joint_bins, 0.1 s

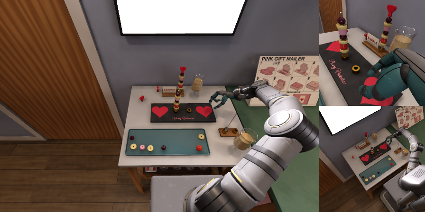R joints 56 55 36 71 22 71 -57, 508 -132 124, -29 52 -80, 88 48 0, 12, tips 13 22 105, 13 57 105, 5 37 62. Torso joints 547. Base. Head -1 50. Camera 17 157 696, 65 -1 -76, -1 -100 0

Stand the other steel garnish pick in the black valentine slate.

132 136 125 118 126 140 124 41 128 128 128 128 128 128 128 128 128 128 128 128 128 128 128
